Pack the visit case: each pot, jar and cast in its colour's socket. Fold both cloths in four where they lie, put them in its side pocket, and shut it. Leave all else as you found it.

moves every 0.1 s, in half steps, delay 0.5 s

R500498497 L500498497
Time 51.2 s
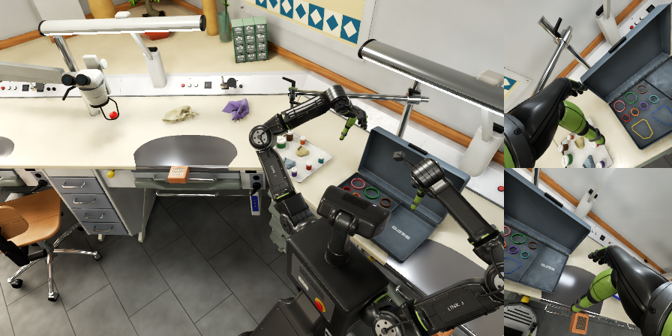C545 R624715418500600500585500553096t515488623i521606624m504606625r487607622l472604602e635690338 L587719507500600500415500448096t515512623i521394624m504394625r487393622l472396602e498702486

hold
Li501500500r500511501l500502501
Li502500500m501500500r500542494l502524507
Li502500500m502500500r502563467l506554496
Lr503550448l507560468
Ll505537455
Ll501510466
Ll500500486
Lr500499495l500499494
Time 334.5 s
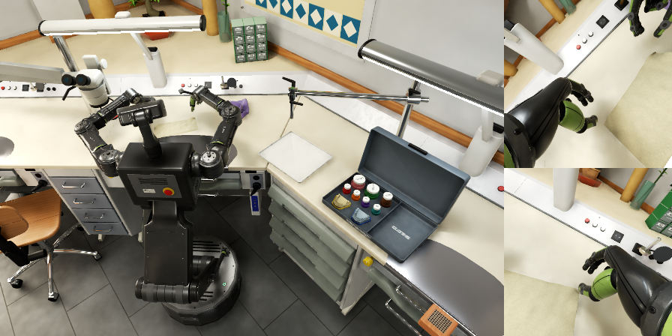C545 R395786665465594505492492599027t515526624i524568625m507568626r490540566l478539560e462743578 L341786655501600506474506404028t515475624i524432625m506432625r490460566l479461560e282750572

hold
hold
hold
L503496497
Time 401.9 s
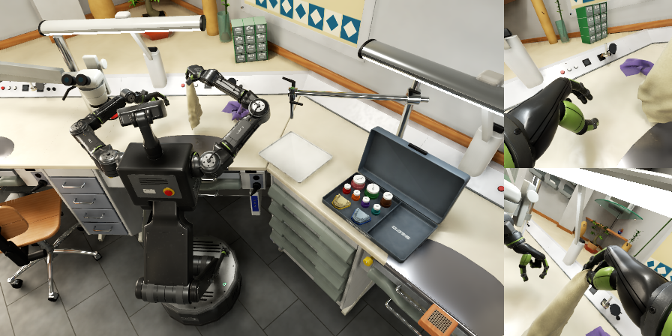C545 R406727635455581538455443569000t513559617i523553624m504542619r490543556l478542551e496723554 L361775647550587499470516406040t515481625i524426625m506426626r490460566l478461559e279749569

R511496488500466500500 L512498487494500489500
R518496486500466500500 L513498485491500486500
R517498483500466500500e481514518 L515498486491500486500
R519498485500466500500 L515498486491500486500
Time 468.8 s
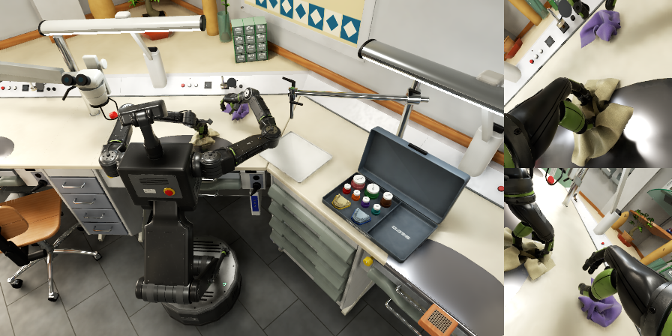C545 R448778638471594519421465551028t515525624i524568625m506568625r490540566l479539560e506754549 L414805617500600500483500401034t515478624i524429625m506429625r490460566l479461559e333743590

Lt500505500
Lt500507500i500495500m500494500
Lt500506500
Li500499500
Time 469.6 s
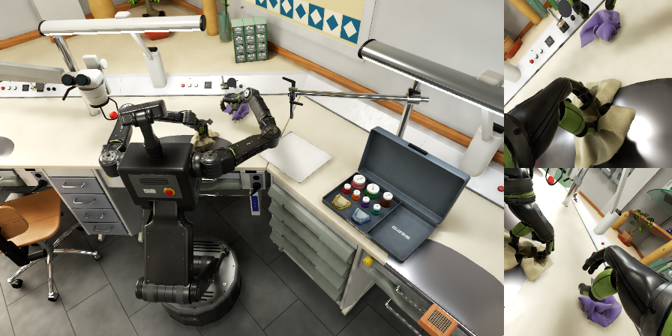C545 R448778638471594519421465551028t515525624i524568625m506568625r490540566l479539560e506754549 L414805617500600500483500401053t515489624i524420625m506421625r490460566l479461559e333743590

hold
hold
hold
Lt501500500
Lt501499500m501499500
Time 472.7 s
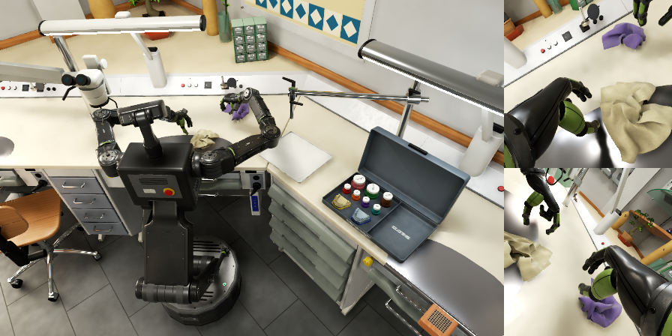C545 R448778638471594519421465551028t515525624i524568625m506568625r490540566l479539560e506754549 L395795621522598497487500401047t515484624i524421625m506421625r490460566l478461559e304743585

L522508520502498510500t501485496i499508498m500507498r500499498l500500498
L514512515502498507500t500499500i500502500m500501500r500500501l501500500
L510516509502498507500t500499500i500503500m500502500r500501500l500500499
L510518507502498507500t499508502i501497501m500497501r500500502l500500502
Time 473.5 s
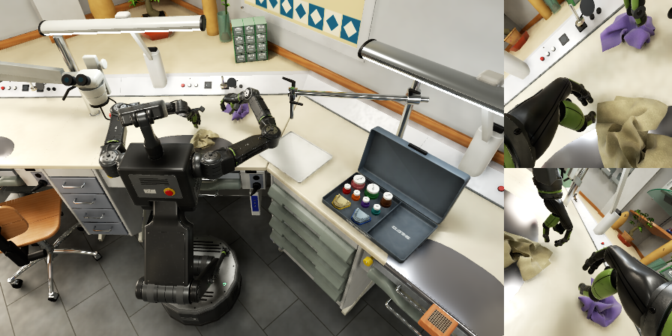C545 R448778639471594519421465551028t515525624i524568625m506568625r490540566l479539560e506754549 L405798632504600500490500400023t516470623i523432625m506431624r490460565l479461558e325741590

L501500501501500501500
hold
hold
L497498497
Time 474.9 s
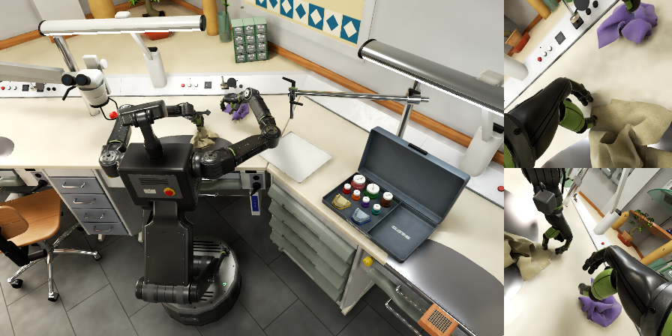C545 R448778638471594519421465551028t515525624i524568625m506568625r490540566l479539560e506754549 L408804635500600501491501400028t515475624i523431625m506432625r490460566l479461560e331744590

Li500499500
Lt500495499i500502500m500503499r500500499l500500499
Lt500499500m500502500r499500500l501500500
Lt501493499i500503500m500503499r500500499l500500499
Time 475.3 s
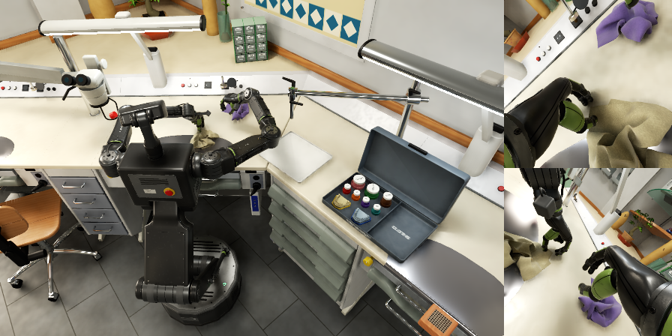C545 R448778638471594519421465551028t515525624i524568625m506568625r490540566l479539560e506754549 L408805635500600501491501400028t515475624i523431625m506432625r490460566l479461560e331745590

Lt500499501m500501501r500500501l500500501
Lt500494499i500503499m500503499r500500499l500500499
Lt500500501i500502501m500502501r500500501l501500500
Lt500495499i500503500m500503499r500500499
Lt500502501i500501501m500500501r500500501
hold
Lt500502500
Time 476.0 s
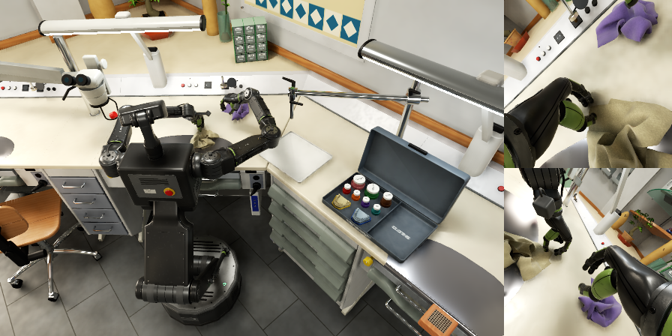C545 R448778638471594519421465551028t515525624i524568625m506568625r490540566l479539560e506754549 L408805635500600501491501400017t515468624i523436625m506436625r490460566l479461559e331745590

Li500501500m500502500
Li500502500m500501500
Lt500494499i500504499m500503499r500500499
Lt500498501i500502500m500502500
Lt500494499i500505499m500504499
Lt500500501i500501500m500502500
Lt500496499i500503499m500503499
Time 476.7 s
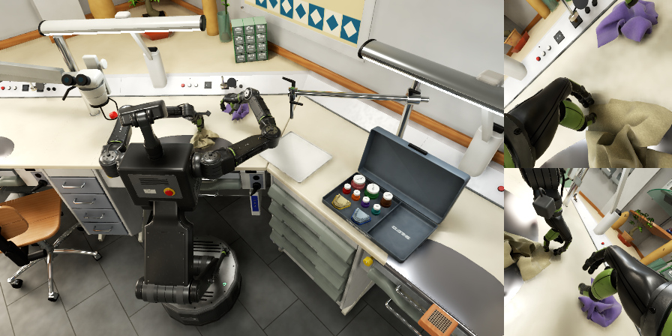C545 R448778638471594519421465551028t515525624i524568625m506568625r490540566l479539560e506754549 L408805635500600501491501400017t515469624i523438626m506437626r490460566l479461559e331745590

Lt500500501i500501500m500502500
Lt500495498i500503499m500502499
Lt500499501i500501501m500502501
Lt501490497i499504499m500504499l500500499
Lt502481493i498509497m499509496r500500497l500500497
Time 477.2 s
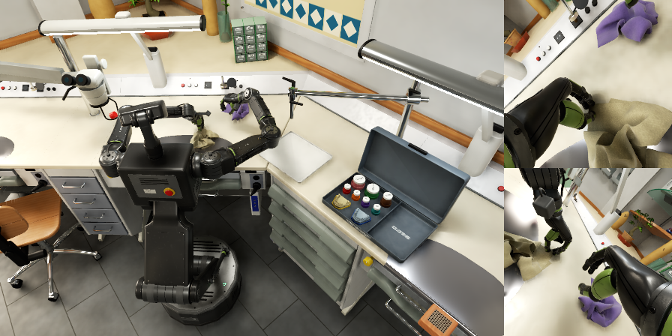C545 R448778638471594519421465551028t515525624i524568625m506568625r490540566l479539560e506754549 L408805635500600501491501400005t515463624i524443625m506443624r490460566l479461559e331745590

Lt499502500i500499500m500500501r500500501l500500501
Lt499503503i501502501m500502502
hold
Lt500498501i500504500m500505500
Lt500495500i500506500m500505500
Lt500494499i500505499m500505499
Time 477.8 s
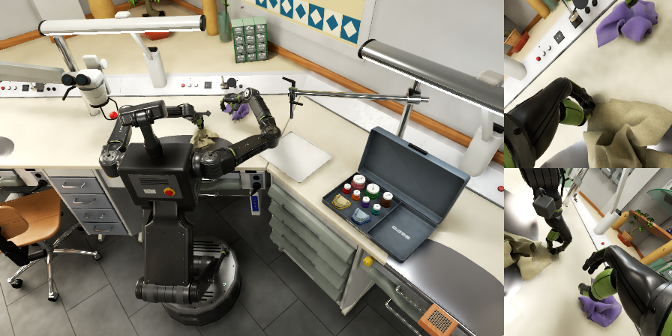C545 R448778638471594519421465551028t515525624i524568625m506568625r490540566l479539560e506754549 L408805635500600501491501400000t516455622i523446625m506447624r490460564l479461558e331745590

Lt501492497i499504498m500504497r500500499
Lt502477491i496510496m499511494r500500497l500500498
Lt504464483i495514493m498517490
Lt505461480i495516492m497518489r500500497l501500497
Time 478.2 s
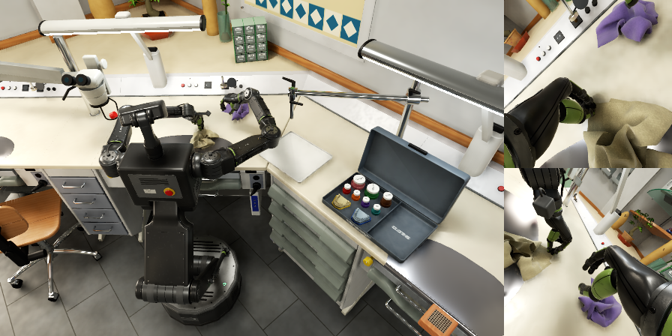C545 R448778638471594519421465551028t515525624i524568625m506568625r490540566l479539560e506754549 L408805635500600501491501400000t515459625i524449626m506449626r490460567l479461560e331745590

Lr500500497
Lt505465480r500500497l501499497
Lm497518489r500500497
Lr500500497l500500498
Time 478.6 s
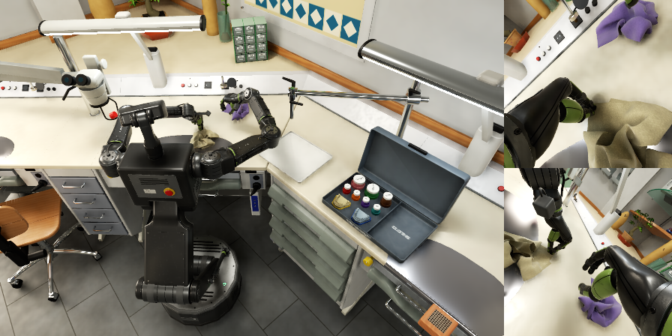C545 R448778638471594519421465551028t515525624i524568625m506568625r490540566l479539560e506754549 L408805635500600501491501400000t514456625i523452625m506451626r490460564l478461558e331745590

Lr500499497l500500498
Ll500500498
Lr500499498l500499498
Lr500499498l500499498
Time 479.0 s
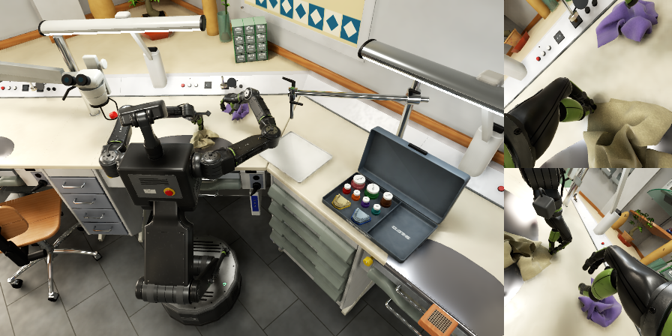C545 R448778638471594519421465551028t515525624i524568625m506568625r490540566l479539560e506754549 L408805635500600501491501400000t515453624i524451625m507451626r490460561l479460555e331745590

hold
Lr499499499l500499499
Lr499498499
hold
hold
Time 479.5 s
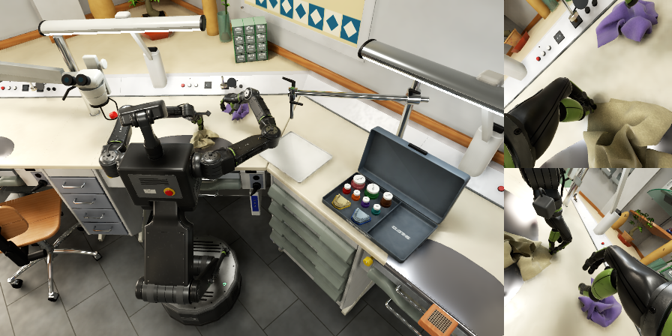C545 R448778638471594519421465551028t515525624i524568625m506568625r490540566l479539560e506754549 L408805635500600501491501400000t515453624i524451625m506452626r490459557l478459552e331745590

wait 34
L497494500t504469483i495516492m498516490r500500501
L499490501t502482491i497506497m499508494r500501502l500500502
L499488501t500503499i500496500m500495499r500502506l501503505
L500488500t500508500i501496500m500494500r500503507l501502507
L499492501t500512500i501492500m499490500r500501507
L499496501t500508501i500495500m500495501l500500504
L499498501t500509500i500492500m500492500r500500502
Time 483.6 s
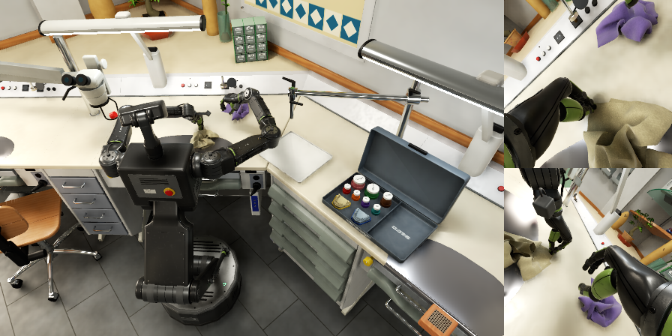C545 R448778638471594519421465551028t515525624i524568625m506568625r490540566l479539560e506754549 L408805635500600501491501400000t515453624i523450626m506451626r490457556l478458551e331744590

Lr500500501
L500498500t500507500i500493500m500493500
hold
L500496500t500505500i500495500m500495500
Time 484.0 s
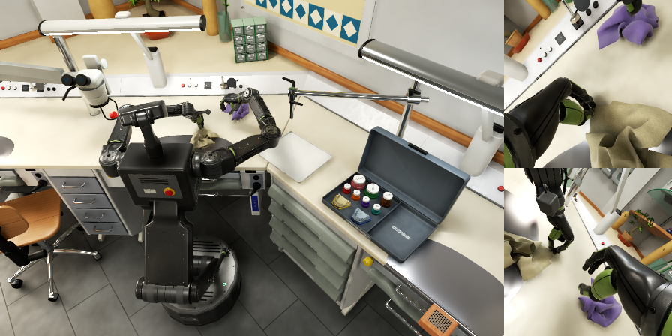C545 R448778638471594519421465551028t515525624i524568625m506568625r490540566l479539560e506754549 L408803636500600501491501400005t515463624i524443626m506443625r490460564l479461558e331744590

L497498500m500497500
L497500500
L499504499
L499506499
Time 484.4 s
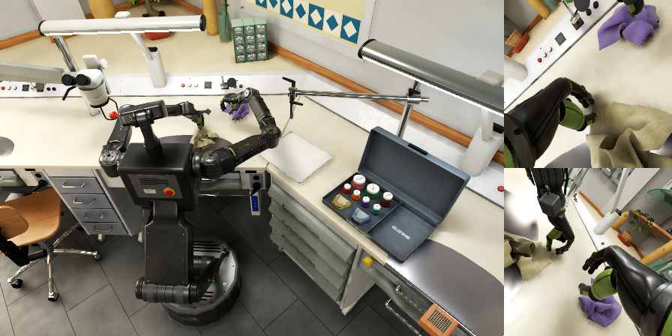C545 R448778638471594519421465551028t515525624i524568625m506568625r490540566l479539560e506754549 L408803636500600501491501400020t515471624i524436626m506435625r490460566l478461560e332744590

L497506497
L497506497
L499504499
L499502499
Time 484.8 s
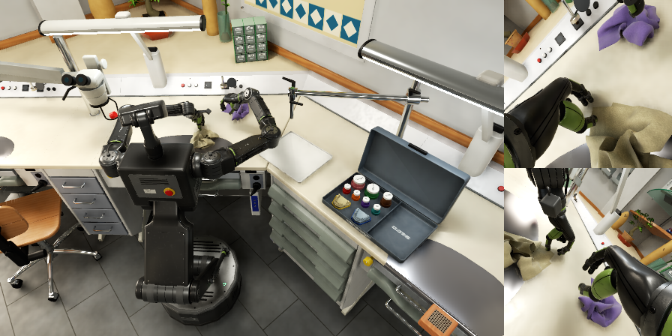C545 R448778638471594519421465551028t515525624i524568625m506568625r490540566l479539560e506754549 L409804637500600501491501400028t515474624i524432626m506432625r490460566l478461560e332744590

hold
hold
hold
L499502499t500500501
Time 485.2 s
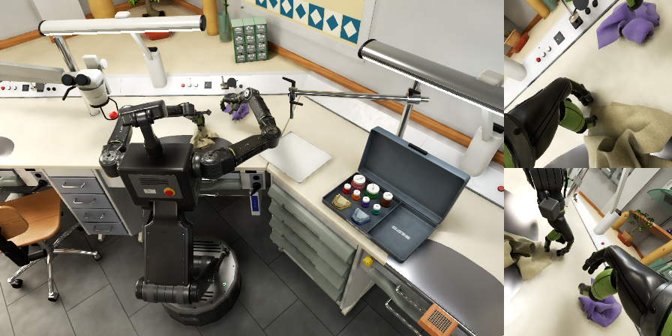C545 R448778638471594519421465551028t515525624i524568625m506568625r490540566l479539560e506754549 L409806637500600501491501400028t515474624i524432626m506432625r490460566l478461560e332745590

hold
L497502497
hold
Lt501501500
hold
L497504500
L499506499
L497506497
R499498499 L497506497t501501500
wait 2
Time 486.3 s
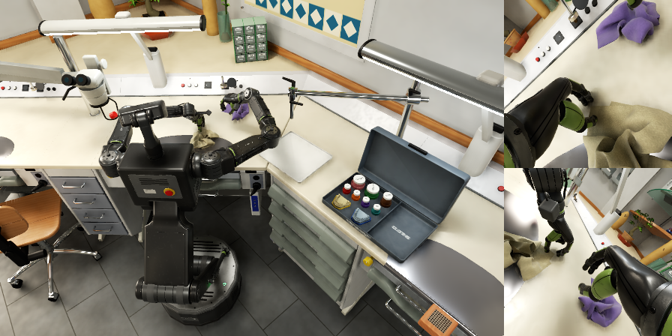C545 R448778638471594519421465551028t515525624i524568625m506568625r490540566l479539560e506754549 L409806637500600501491501400028t515475625i524432626m506432625r490460566l478461560e332746590

Lt501500500i500501500m500501500
Lt501494499i499503499m500503499r500500499l501500499
Lt501489498i499506499m500506498r500500497l501500497
Lt501485497i499507499m500506498
Lt501489498i500505499r500500497l501500497
Lt501491498i500505499m500505499r500500497l501500498
Lt500502501i500501500m500501501l500500498
Lt499508502i500498501m500498502r500500497l500500498
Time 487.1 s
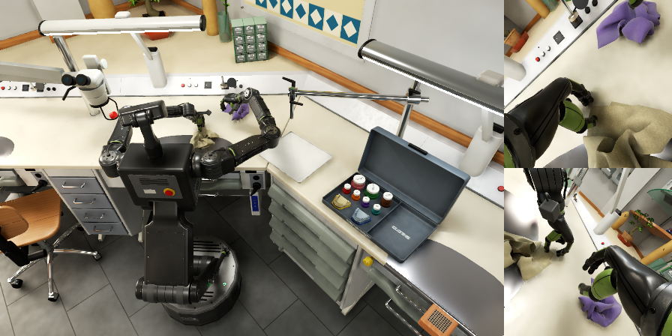C545 R448778638471594519421465551028t515525624i524568625m506568625r490540566l479539560e506754549 L409806637500600501491501400025t515473624i523434625m506434625r490460565l479461559e332746590

Li500498501r500499498l500499499
Lt499506502r500499500
Li501498501r500500502l500500502
Lt499504502r500500507l500501505
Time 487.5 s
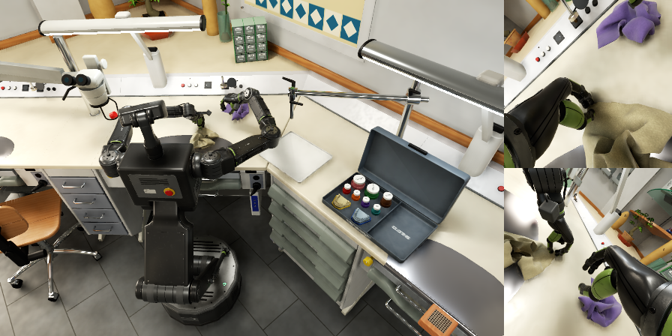C545 R448779639471594519421465551028t515525624i524568625m506568625r490540566l479539560e506754549 L409806637500600501491501400004t516459621i523440624m506440623r490460561l479461556e332746590

Lt499505502m500499501l500501505
Lt499503501
L497504497t500497499i500502499m500503499r499500500
Lt500492498i499505499m500505498r500500497l501500498
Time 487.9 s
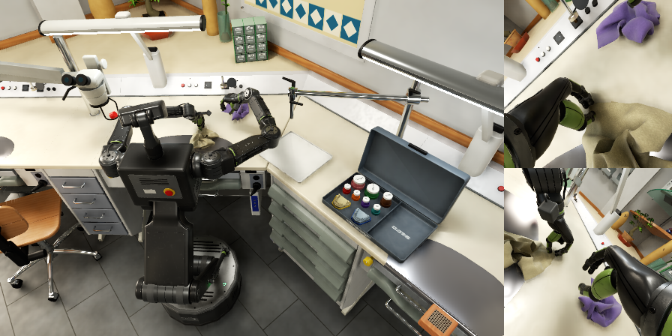C545 R448778638471594519421465551028t515525624i524568625m506568625r490540566l479539560e506754549 L409806637500600501491501400012t516465623i523439625m506438625r490459560l479460554e332746590

Lt501486495i499508498m500508497
Lt502481492i498509497m499509496r500500497l501500497
Lt502481491i498510496m499509496r500500497l501500497
Lt503482491i498511496m499509496r500500497
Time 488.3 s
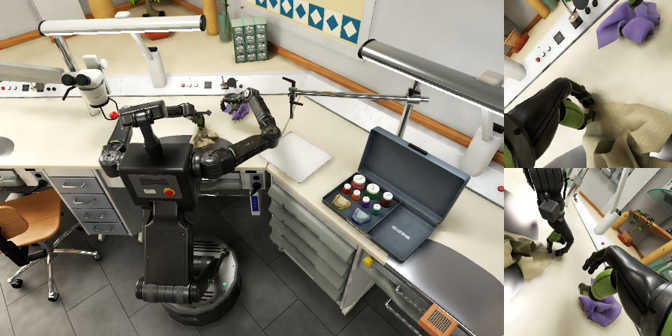C545 R448778638471594519421465551028t515525624i524568625m506568625r490540566l479539560e506754549 L409806637500600501491501400013t516465624i524437625m506438625r490459566l478461560e332746590

L497500497t503480491i498512496r500500497l500500498
Lt504481491i498514495m500507497r500500497l500500498
Ll500500498
Lt503484491i498512495m500508496r500499497l500499498
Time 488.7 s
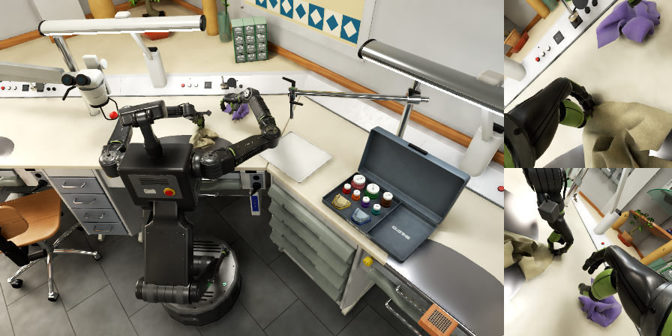C545 R448778639471594519421465551028t515525624i524568625m506568625r490540566l479539560e506754549 L409806637500600501491501400000t516456621i523443624m506445623r490460563l479461557e332746590

Lt503483490i498514494m500509496
Ll500499499
Lt502482490r500499499l500499499
Lt501481489i495514494m497509495
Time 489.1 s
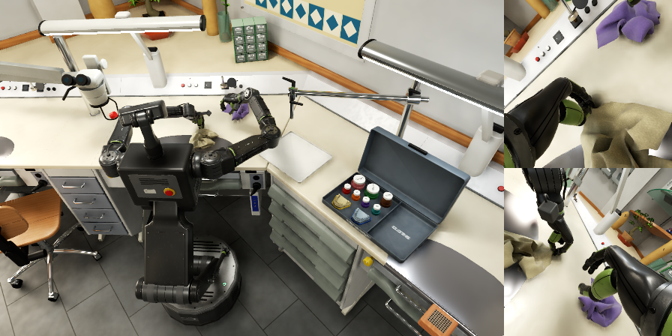C545 R448778638471594519421465551028t515525624i524568625m506568625r490540566l479539560e506754549 L408806637500600501491501400000t516448618i523446623m505449621r490460559l479461554e332746590

Lt501481489m497510495r499499499l500499499
Lt498510506i498501502m500499504r500501510l501502508
Lt499511507m502496505
Lt499508505i500503500m502498503
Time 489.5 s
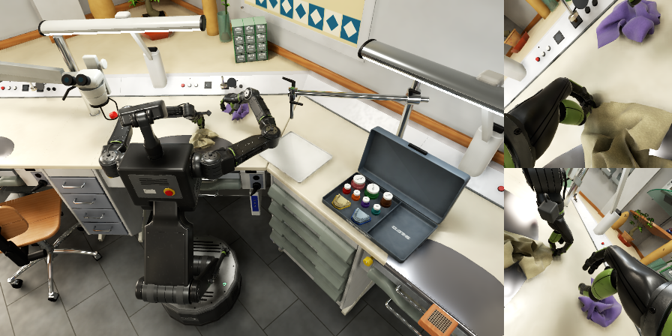C545 R448778638471594519421465551028t515525624i524568625m506568625r490540566l479539560e506754549 L408806637500600501491501400000t518448619i526446624m508450622r490459557l478460552e332746590

Lt499503503i500507499m501501502l500500502
hold
Lt499501501m500499500
Lt500485494i495513495m499508496r500500498l500500499
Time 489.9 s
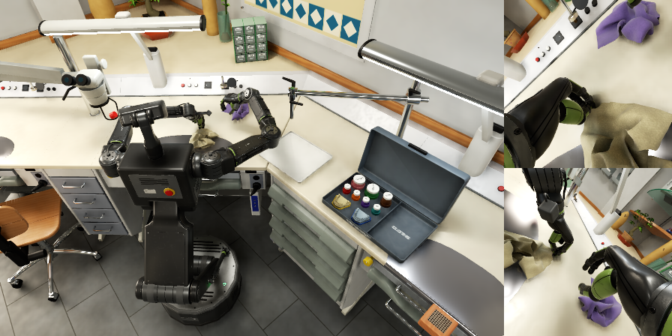C545 R448778638471594519421465551028t515525624i524568625m506568625r490540566l479539560e506754549 L409806637500600501491501400000t516450621i524446626m505453623r490460562l479461556e332746590

Lt502472486i493519492m498513492r500500497l500500497
L498500496t503466481i491522490m497516490l501500497e503494500
L498494496r500500497
L497488495r500500497l501499498
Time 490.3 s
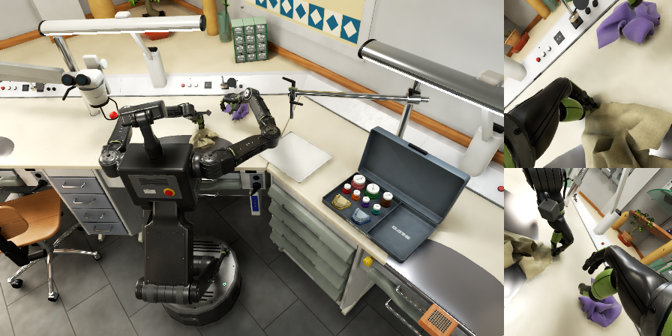C545 R448778638471594519421465551028t515525624i524568625m506568625r490540566l479539560e506754549 L408806637500600501491501400000t517452624i526448626m506454625r490459566l479461559e332746590

L498482493l500500498
L498478493r500500497l500500498
L498476493i491519491l500500498
L497478495m499509494r499500497l500499498
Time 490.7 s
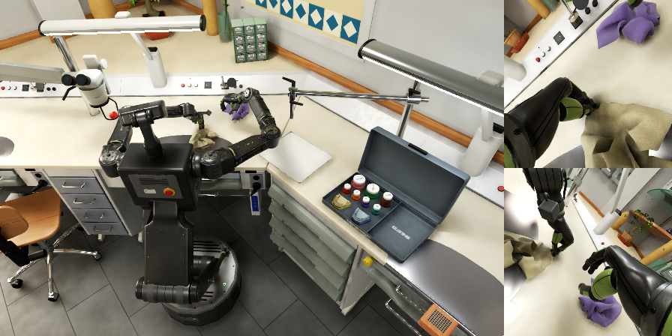C545 R448778639471594519421465551028t515525624i524568625m506568625r490540566l479539560e506754549 L408806637500600501491501400000t517450624i526449626m506456624r490459563l479461557e332745590

L497480495r499499497l500499498
L497484495t499509502i498499500m501489505r499499499l500499499
L497488497r500499503l500500502
Lr500500505l500501505
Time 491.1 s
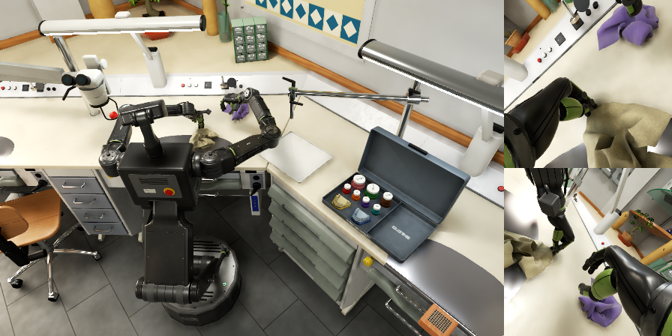C545 R448778638471594519421465551028t515525624i524568625m506568625r490540566l479539560e506754549 L409802636500600501491501400000t516447623i526451625m505461621r491460560l479461554e332743590

Lt499505501i498503499m501492504r500501505
Lt499503500i499504499m500493504r500500501l501500501
Lt499504500r500499498l501499498
Lt498506501i499502500m500492505
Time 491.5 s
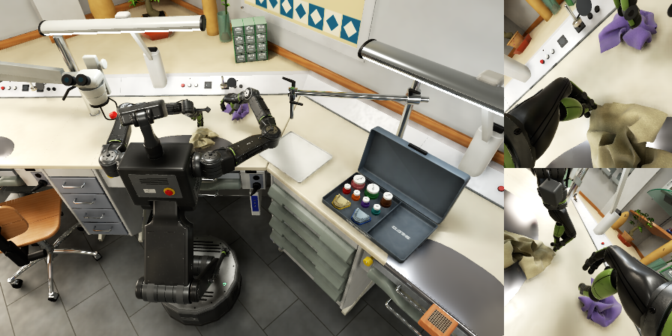C545 R448778638471594519421465551028t515525624i524568625m506568625r490540566l479539560e506754549 L408799635500600501491501400000t516448623i525449626m505460621r490459558l479459552e331741590

Lt498507501i500501500m500491505r500500501l500500501
Lm499490505r500501502l500501502
Lt498506501r500501502l500501502
Lt497505501m499491506
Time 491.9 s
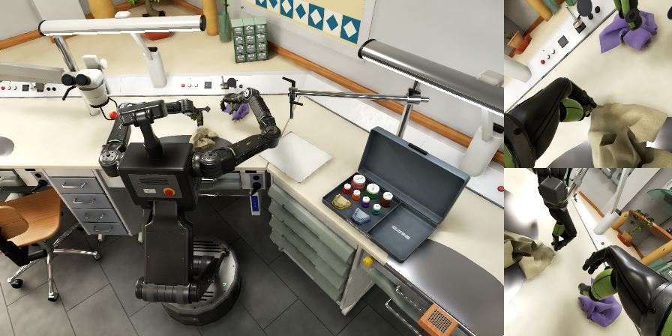C545 R448778639471594519421465551028t515525624i524568625m506568625r490540566l479539560e506754549 L408799635500600501491501400000t516449622i525448626m505459620r490459562l479460556e331741590

L498498496500498500500t497506501i501500500m498491506
L498500496501496499500t497510501i501495501m498487506r500500501l501500501
L500502497503494500500t497518502i501490501m498481506r500500502l500500502
L499502499503494500500t496520503i501489502m498484505r500500502l500500502
L499502499503494500500t497518502i501489500m500485503r500500502l500500502
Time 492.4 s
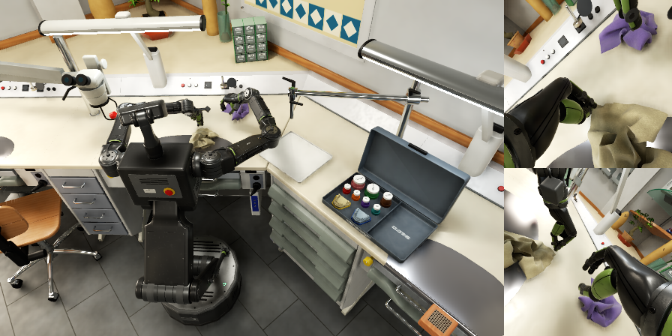C545 R448778638471594519421465551028t515525624i524568625m506568625r490540566l479539560e506754549 L408799635500600501491501400000t516450620i526449626m505460620r490459563l478461557e331741590

L497504497503494500500t499509501i500492500m501490501
L500504497503494500500t501506501i499493500m502491501
L500504497503494500500i498497499m501495500
L500504497501494499500t501504501i498497499m501495500
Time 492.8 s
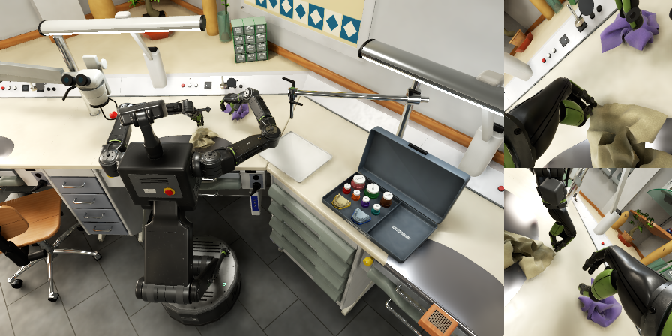C545 R448778638471594519421465551028t515525624i524568625m506568625r490540566l479539560e506754549 L409799635500600502494502400002t514461622i527442627m503447625r490460564l478461558e332741590

L500504497500494500500t501502500m501497499
L499502499501494501500t501504500i499496499m501496499
L499504499503494500500
L499502499501494499500t501501501i499499499m501498500
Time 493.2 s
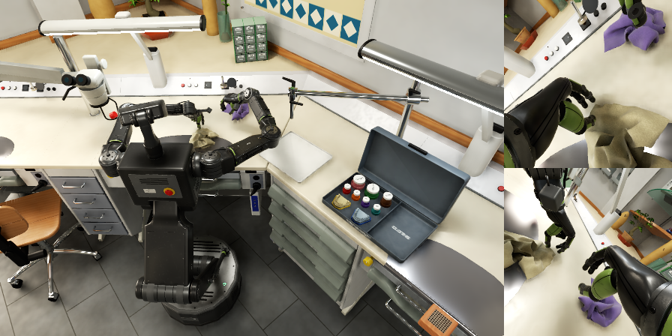C545 R448778638471594519421465551028t515525624i524568625m506568625r490540566l479539560e506754549 L409800635500600504499504400026t513474623i527432627m504434626r490460566l478461560e333742590

hold
L497498497500500500500
L497498497
hold
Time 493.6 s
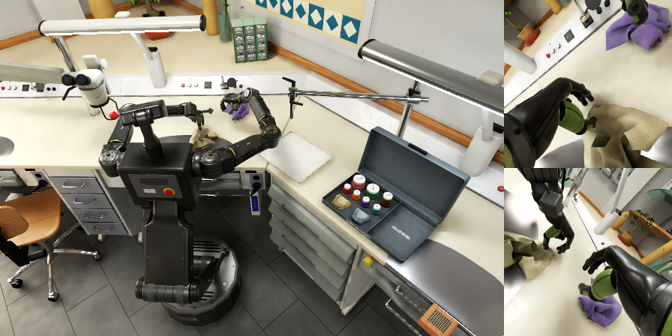C545 R448778638471594519421465551028t515525624i524568625m506568625r490540566l479539560e506754549 L409802635500600505503505400034t514478624i525429626m505429625r490460566l478461560e335743590

hold
L499500501500502500500
L499504504500506500500
L499508504499508499500
L497508503497506500500
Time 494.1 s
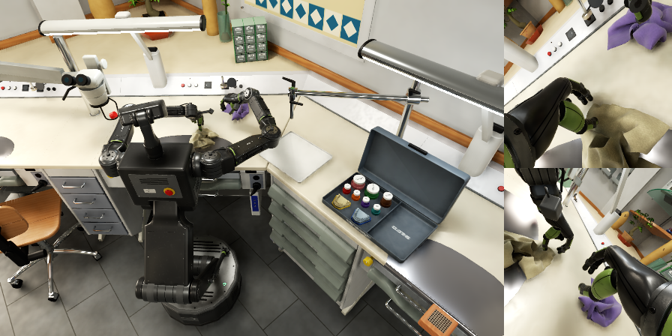C545 R448778638471594519421465551028t515525624i524568625m506568625r490540566l479539560e506754549 L409802635500600505505505400035t515478625i524428625m506428626r490460566l478461560e335743590

L499506501
L499506499500502500500e503500500
L499506499e503500500
L497504497e503498500
L497504497e500504500
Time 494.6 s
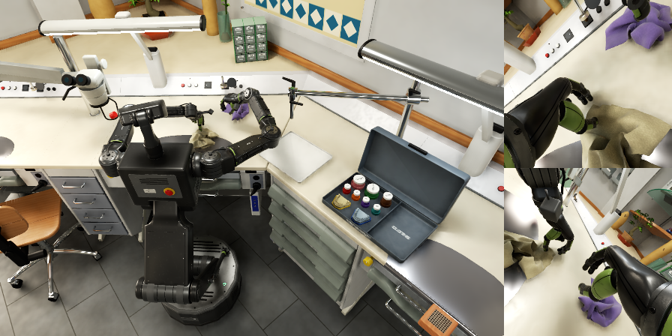C545 R448778638471594519421465551028t515525624i524568625m506568625r490540566l479539560e506754549 L409804636500600504501504400035t515478625i524428625m506428626r490460566l478461560e334744590

L497504497
L499506499t500501500
Lt500499500m500501500
Li500501500
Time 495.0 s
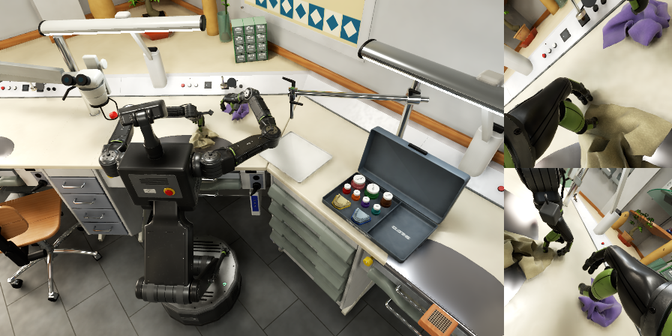C545 R448778638471594519421465551028t515525624i524568625m506568625r490540566l479539560e506754549 L409805636500600504500504400035t515478625i524428625m506428626r490460566l478461560e335744590

Lt501500500i500500501
Lt501494499i499502500m500503499r500500499l500500499
Lt502486497i499506499m500507498r500500497l501500497
L497504497503500500500t503476494i499511497m500511496
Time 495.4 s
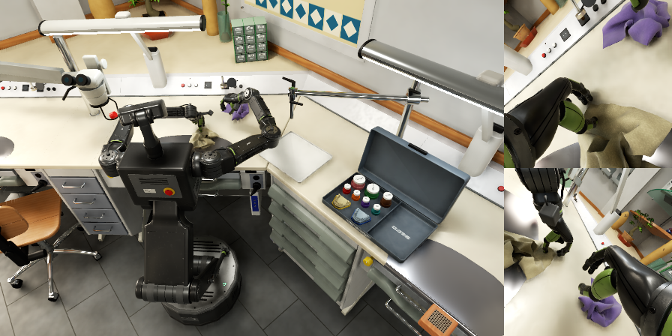C545 R448778638471594519421465551028t515525624i524568625m506568625r490540566l479539560e506754549 L409805636500600503500503400034t514477624i524428625m506429625r490460566l478461560e335745590

Lt502477493i499511497m499510496r500500497l501499497
Lt502478491i499512496m499511496r500500497l501500498
Lt501489496i499507498m500507498l500500498
Lt500495499i500506499m500505500r500500497l500500498
Lt500496499i500505499l500500498
Lt500498500i500505500m500503500r500499497l500499498
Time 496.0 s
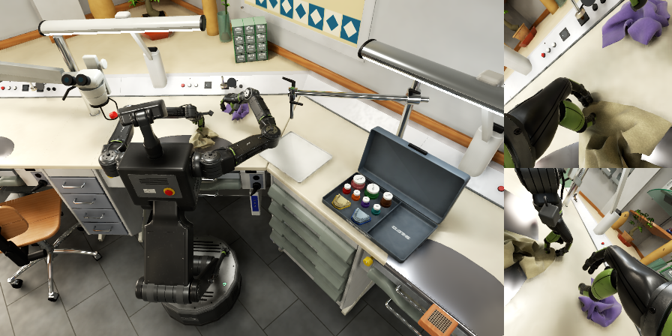C545 R448779639471594519421465551028t515525624i524568625m506568625r490540566l479539560e506754549 L409806636500600504500504400008t517460620i523437624m506438622r490460563l479461557e335745590

Lt500500501i500503500m500502500l500499498
Lt499503502m500501501r500499498l500499498
Li500501500
L499500499503500500500t499503501r499499499l500499499
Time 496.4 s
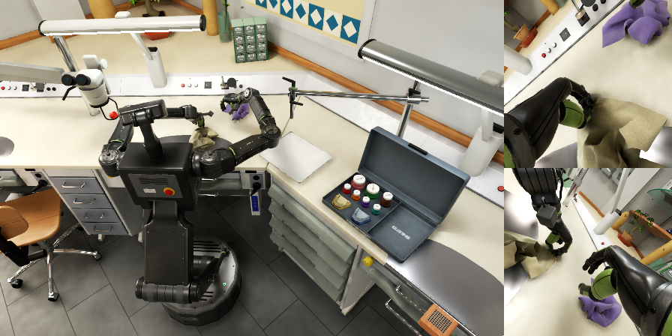C545 R448778638471594519421465551028t515525624i524568625m506568625r490540566l479539560e506754549 L409806636500600504500504400000t517454619i523441623m506443622r490460560l479460554e335745590

Lt500500501r499498499
Lt500496499i500502500m500502499
Lt501493498i499504499m500504499
Lt501487495i499508498m500507497
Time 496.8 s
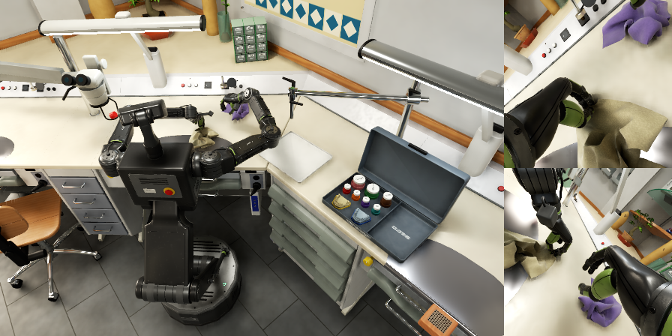C545 R448778639471594519421465551028t515525624i524568625m506568625r490540566l479539560e506754549 L409806636500600505500505400000t516457621i523443624m506444624r490459557l478459552e335745590

Lt502484493i498509497m500509496
Lt502482491i498511496m499510495
L497500497t503478489i498513495m499512494
Lt503475486i498515494m499513493
Lt503474486m499513493
Li497515494m499514493
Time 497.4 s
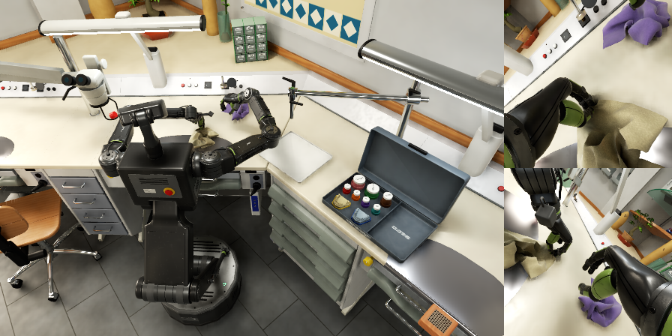C545 R448778638471594519421465551028t515525624i524568625m506568625r490540566l479539560e506754549 L409806636500600506500506400000t516456622i523444624m506446624r490457556l478458551e335745590

Lt503474486
Li496516493
Lt503474485
hold
Lt502474485
hold
